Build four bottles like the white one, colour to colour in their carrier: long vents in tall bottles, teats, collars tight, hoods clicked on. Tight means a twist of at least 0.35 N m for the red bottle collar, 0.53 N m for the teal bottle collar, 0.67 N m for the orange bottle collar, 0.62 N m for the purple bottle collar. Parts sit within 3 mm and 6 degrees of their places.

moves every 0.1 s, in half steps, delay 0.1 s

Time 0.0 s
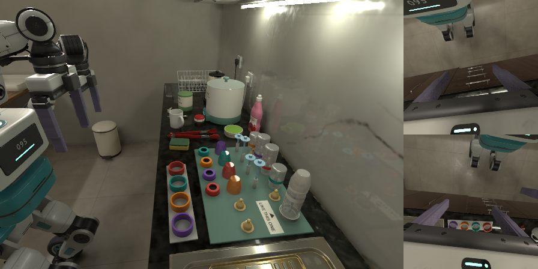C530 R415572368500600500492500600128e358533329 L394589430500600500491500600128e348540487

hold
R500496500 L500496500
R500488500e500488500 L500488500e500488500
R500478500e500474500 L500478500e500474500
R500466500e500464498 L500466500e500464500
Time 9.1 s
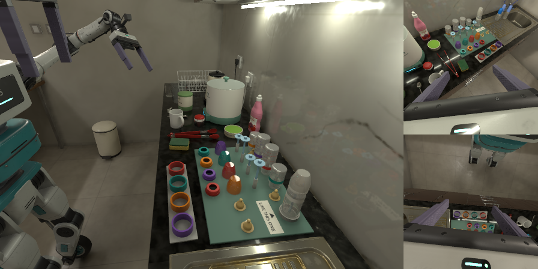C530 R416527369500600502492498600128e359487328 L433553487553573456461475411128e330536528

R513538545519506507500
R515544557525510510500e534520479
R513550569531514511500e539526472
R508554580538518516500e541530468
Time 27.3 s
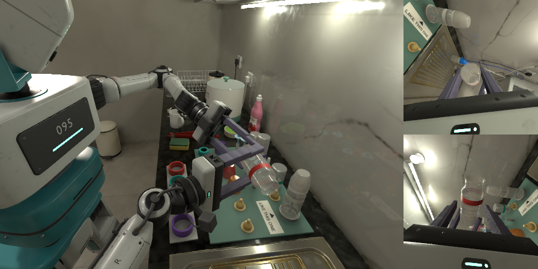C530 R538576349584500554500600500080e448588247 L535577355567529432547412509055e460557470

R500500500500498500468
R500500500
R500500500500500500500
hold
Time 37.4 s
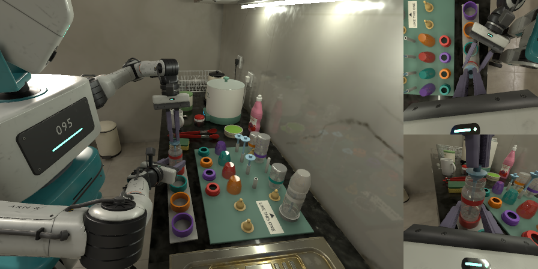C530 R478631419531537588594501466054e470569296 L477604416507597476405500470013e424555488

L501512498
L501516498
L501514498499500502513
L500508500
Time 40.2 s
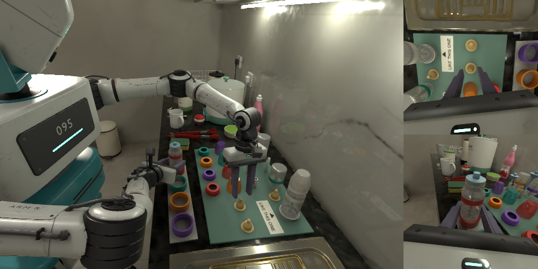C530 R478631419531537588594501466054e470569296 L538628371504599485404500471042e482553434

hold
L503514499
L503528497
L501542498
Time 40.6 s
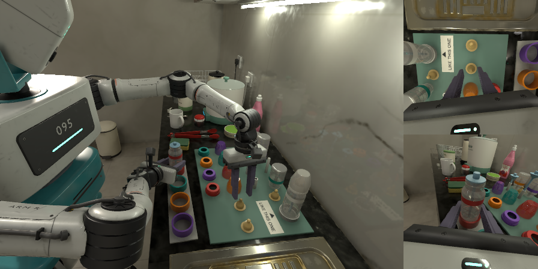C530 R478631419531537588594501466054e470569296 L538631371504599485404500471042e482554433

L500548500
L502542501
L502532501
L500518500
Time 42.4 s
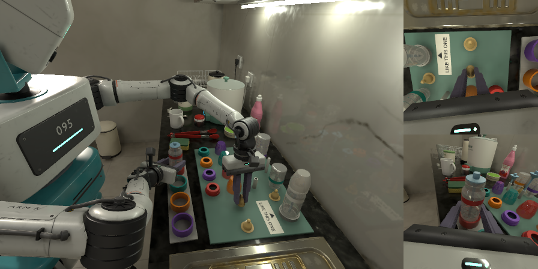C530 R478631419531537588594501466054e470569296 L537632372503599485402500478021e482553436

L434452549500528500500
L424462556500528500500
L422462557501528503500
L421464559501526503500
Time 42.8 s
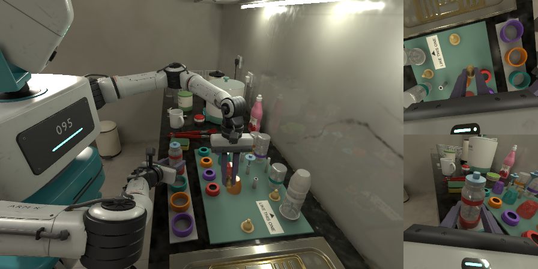C530 R478631419531537588594501466054e470569296 L523621382501599485400501499022e473548453

L422464557501526503500
L422464557501528503500
L422464557501528503500e442492560
L421462559499526502500e437492557
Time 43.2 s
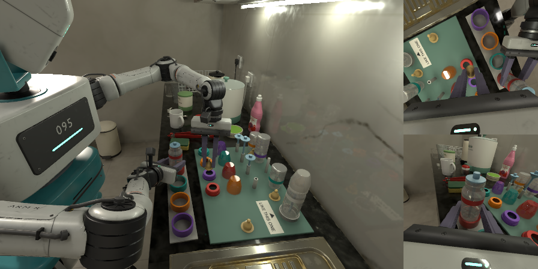C530 R478631419531537588594501466054e470569296 L506612395498599485402501519022e461546467

L421462559501526503500
L422464557501528503500
L422466557501528503500
L424466556501526503500
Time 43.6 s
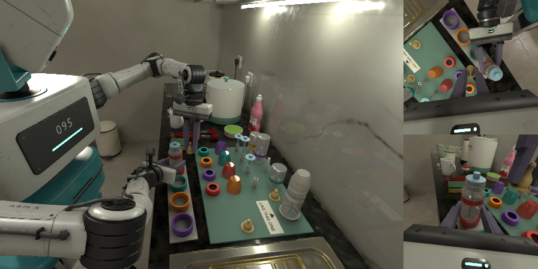C530 R478631419531537588594501466054e470569296 L489604408495599486408501539022e446547479

L431474550501524503500
L459498532499518502500
L485518513501512503500
L497518503501506503500
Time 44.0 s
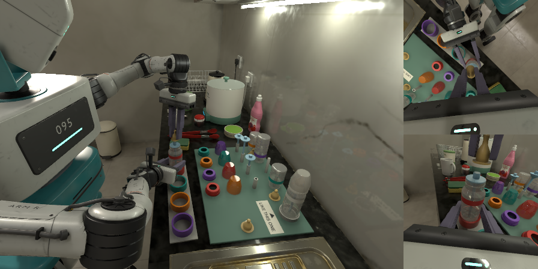C530 R478631419531537588594501466054e470569296 L477601416493599487415501553022e437550484

hold
hold
hold
L501510498
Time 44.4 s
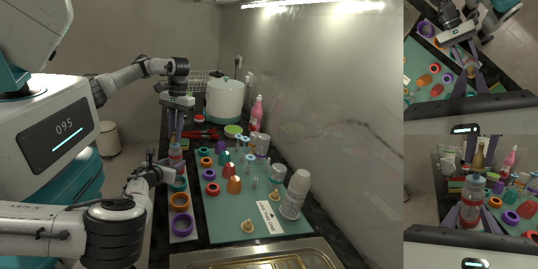C530 R478631419531537588594501466054e470569296 L477603416492599487416500554022e437550484

L499518497
L498520499
L500518500500500500517
L502512501
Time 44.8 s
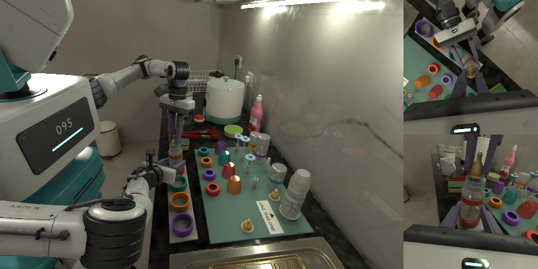C530 R478631419531537588594501466054e470569296 L477607416492599487416500554022e437551484

hold
hold
L500496500
L500482500
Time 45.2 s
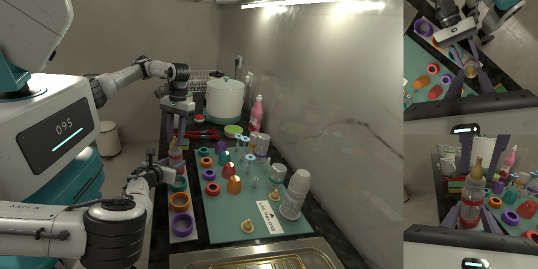C530 R478631419531537588594501466054e470569296 L477607416492599487416500554039e437551484

L500466500500498500500
L500446500500490500500
L502430501503482499500
L503430499503472499500e508472493
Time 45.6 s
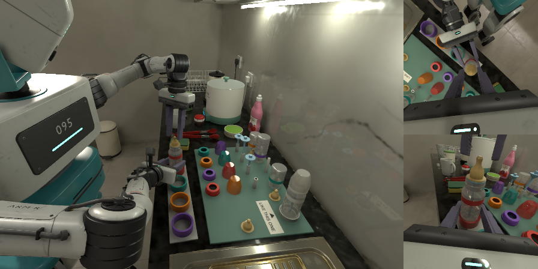C530 R478631419531537588594501466054e470569296 L477596416493599487412500548039e438549483

L506442496503464499504
L515468491504462500500
L522494486504464502512
L531518479504464502500
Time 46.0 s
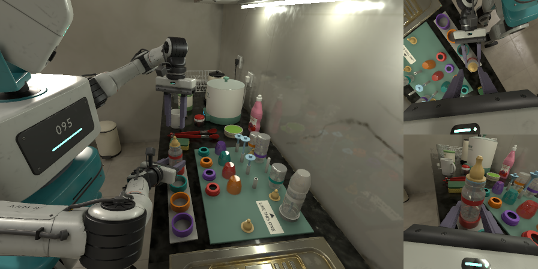C530 R478631419531537588594501466054e470569296 L480588414497599489402499522051e441544481

L537538475504462502507
L541548472504462502500
L542548471503462499508
L541548472503462499500
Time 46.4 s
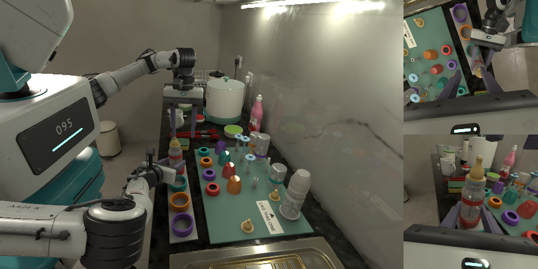C530 R478631419531537588594501466054e470569296 L488597408499600491400498493066e449543476

L541548472503464499505
L542548471502464501500e536496473
L540548470502462501500
L541548472504462500500
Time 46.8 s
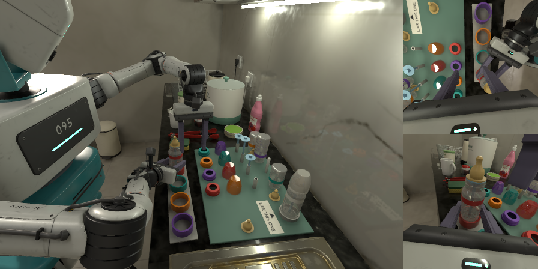C530 R478631419531537588594501466054e470569296 L497608402500600493406497465071e458543470

L541548472504464500500
L541548472503464499500
L541548472503462499500
L539548472504462500500
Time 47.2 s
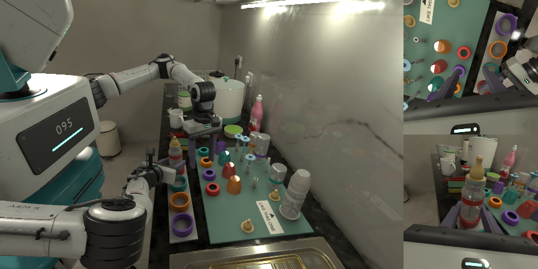C530 R478631419531537588594501466054e470569296 L506618395501600497420499440071e467545461

L539548472502464501500
L536548474502464501500
L531546479503466499500
L519538487503474499500
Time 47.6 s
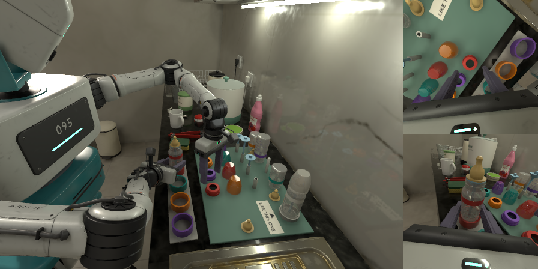C530 R478631419531537588594501466054e470569296 L514629390500600500440500420071e474549452

L506526496500484500500e508504488
L502512501500492500500
hold
L500500500
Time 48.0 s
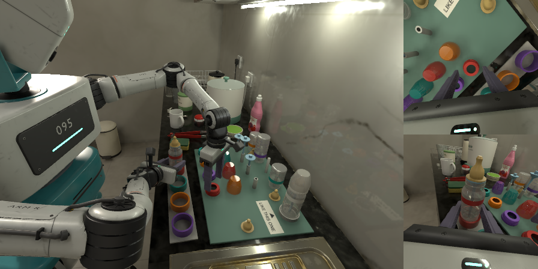C530 R478631419531537588594501466054e470569296 L515633389500600500446500416071e475549451

hold
L500502500
L501508498
L501518498
L501530498
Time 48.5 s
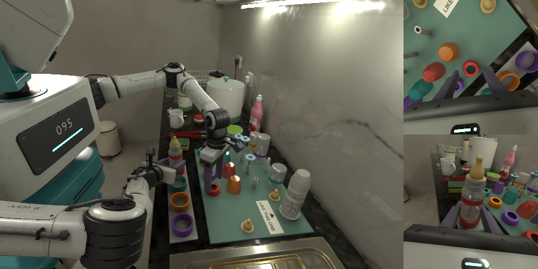C530 R478631419531537588594501466054e470569296 L515635389500600500446500416071e475550450

L500536500
L500532500
L500522500
L500512500
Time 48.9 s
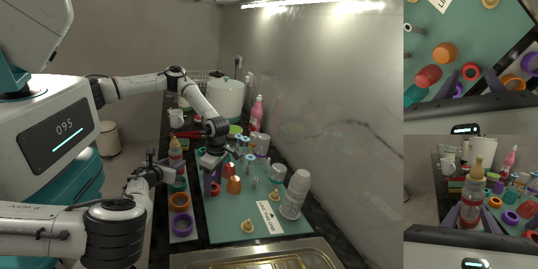C530 R478631419531537588594501466054e470569296 L515641389500600500446500416071e476553449

hold
hold
L502500501500500500476
hold
L500500500
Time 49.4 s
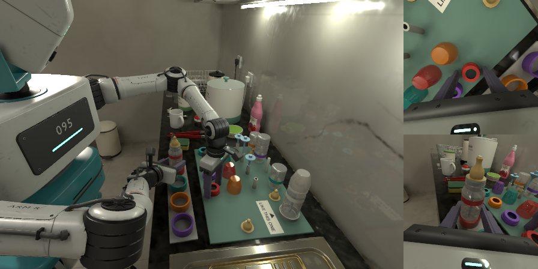C530 R478631419531537588594501466054e470569296 L515642389500600500446500416067e476554449

hold
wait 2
L500498500
L500488500500496500500
L500472500500490500500
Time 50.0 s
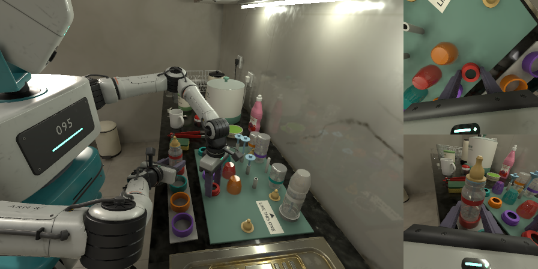C530 R478631419531537588594501466054e470569296 L515641389500600500446500416055e476553450

L500456500500480500500
L499446502500470500500
L494442504500464500500
L488442508500464500500
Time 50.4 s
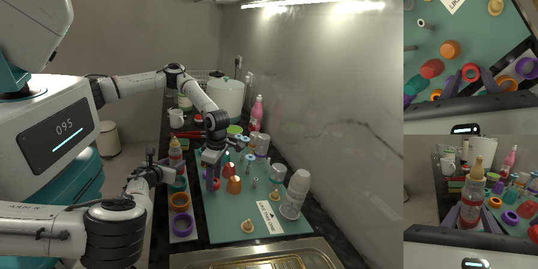C530 R478631419531537588594501466054e470569296 L515631389500600500462500407055e474548451

L480448515500464500500
L473452521499462502500
L464456526499462502500e473474530
L461458528502464501500
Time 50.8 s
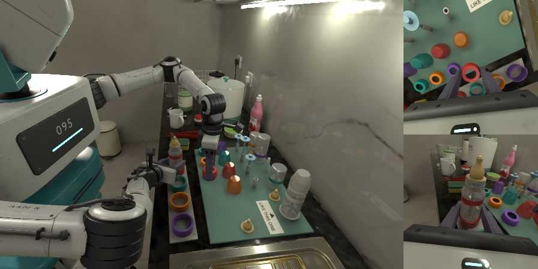C530 R478631419531537588594501466054e470569296 L510620392500600499490499400055e469543457

L458460529502464501500
L460460530499464502500
L460460530499464502500
L461458528501462503500
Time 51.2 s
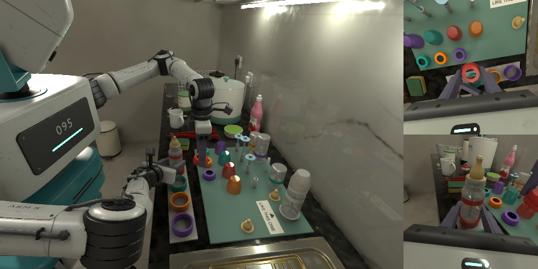C530 R478631419531537588594501466054e470569296 L501610399501600499518499402055e462540465

L461458528501462503500
L460460530502464501500
L458460529500464500500
L461458528500464500500
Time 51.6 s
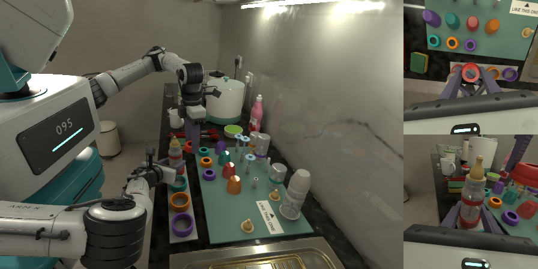C530 R478631419531537588594501466054e470569296 L492601406501600500545500411055e454538472

L461458528501464503500
L461460528501464503500
L461460528499464502500
L461464528500462500500
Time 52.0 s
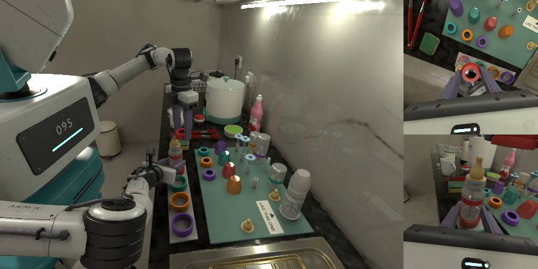C530 R478631419531537588594501466054e470569296 L483592412500600500568500427055e446538477

L468484523502462501500e471500515
L477506516501464503500e479506512
L490530508499466502500e487514509
L498550504500468500500e492516507
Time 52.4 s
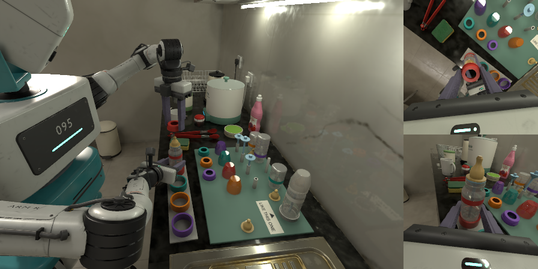C530 R478631419531537588594501466054e470569296 L477590416500600500586500449055e440540480

L499558502500478500500
L500556500500490500500
L500548500500496500500
L500536500
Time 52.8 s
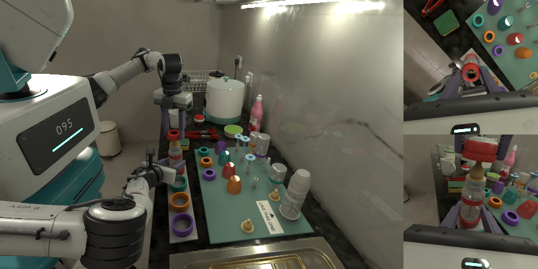C530 R478631419531537588594501466054e470569296 L477602417500600500592500461055e440544481

L500520500
hold
hold
hold
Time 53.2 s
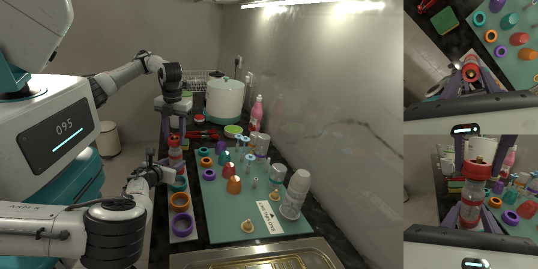C530 R478631419531537588594501466054e470569296 L477606417500600500592500462055e440545482

L502502501
L502506501
L500508500
L500508500
L500508500
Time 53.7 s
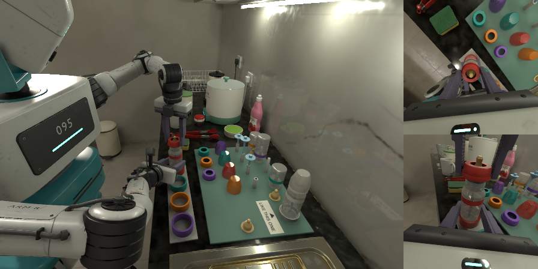C530 R478631419531537588594501466054e470569296 L477607417500600500592500462055e440545482

L500508500
L502506501
L502506501
L500508500
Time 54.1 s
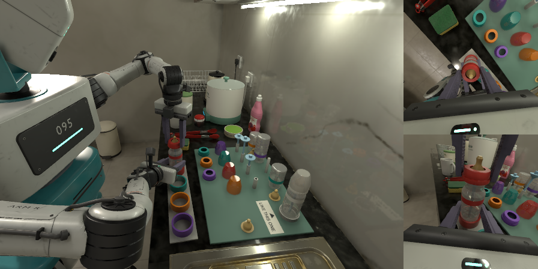C530 R478631419531537588594501466054e470569296 L477609417500600500592500462055e440546482

L500510500
L500510500
L500508500
hold
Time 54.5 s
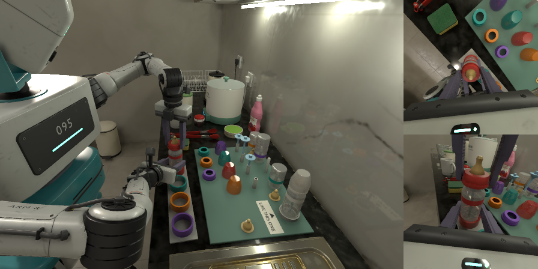C530 R478631419531537588594501466054e470569296 L477611417500600500592500461055e440546482

hold
L499502502500514500500
L499502502500550500500
L500502500500582500500
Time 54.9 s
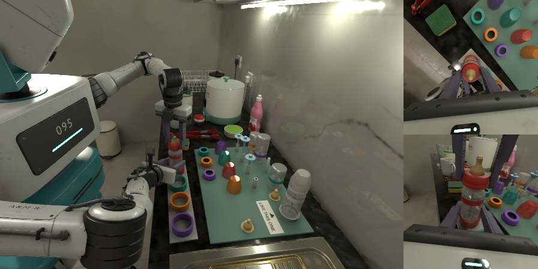C530 R478631419531537588594501466054e470569297 L477611417500600500585500447055e440547482

L500502500500592500500
L499502502500594500500
L499504502500594500500
L499504502500594500500
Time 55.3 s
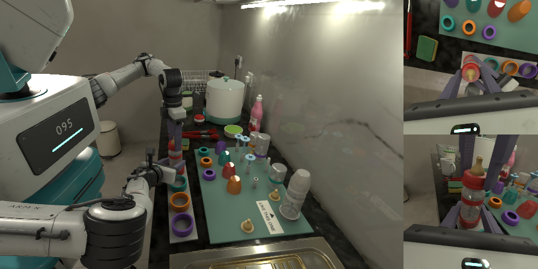C530 R478631419531537588594501466054e470569297 L477611417500600500529500404055e440548482

L499504502500594500500
L499504502500592500500
L499504502500592500500
L499504502500594500500
